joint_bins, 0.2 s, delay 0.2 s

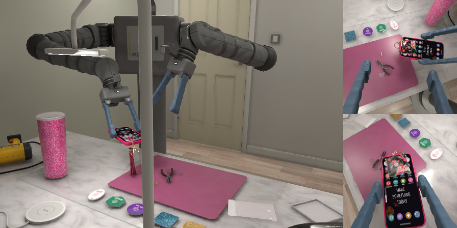R joints 83 24 -102 105 66 -59 -112, 565 66 137, 44 43 -79, 70 -71 0, 80. L joints 64 55 -58 114 -131 90 -19, 556 195 230, 35 -35 -87, -72 -70 -1, 124. Camera 1478 416 446, -95 -20 -25, -21 98 0

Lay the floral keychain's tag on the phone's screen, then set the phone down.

124 134 126 136 120 127 133 144 128 128 128 128 128 128 128 255
